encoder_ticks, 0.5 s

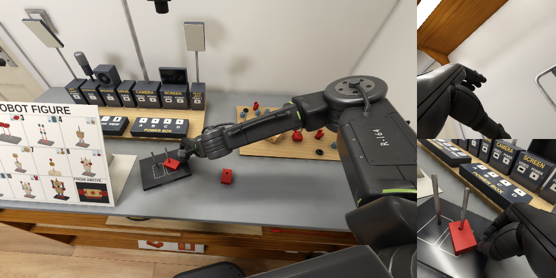R joints 93 34 -115 118 36 -46 110, 476 2 869, -6 40 -91, 99 15 0, 0, tips 12 34 103, 14 44 104, 5 36 60, -8 34 53, -17 33 48. L joints 136 87 -114 130 17 -33 90, 520 282 1261, 87 -27 -41, -43 -4 -90, 81, tips 13 10 103, 18 -89 104, 3 -90 105, -11 -90 102, -24 -88 86. Torso joints 676. Base. Head -12 48. Camera 130 -16 1344, 65 -14 -74, -21 -98 0
3103,2439,745,3393,2459,1520,3301,0,12,34,103,14,44,104,5,36,60,-8,34,53,-17,33,48,3599,3034,755,3530,2245,1670,3069,81,13,10,103,18,-89,104,3,-90,105,-11,-90,102,-24,-88,86,676,0,0,2048,1907,2594

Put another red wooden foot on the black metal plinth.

3217,2435,694,3354,2664,1688,3068,10,13,23,104,13,55,106,5,37,63,-9,34,55,-17,33,50,3596,3035,753,3532,2236,1670,3075,81,13,10,103,18,-89,104,3,-90,105,-11,-90,102,-24,-88,86,678,0,0,2048,1907,2594
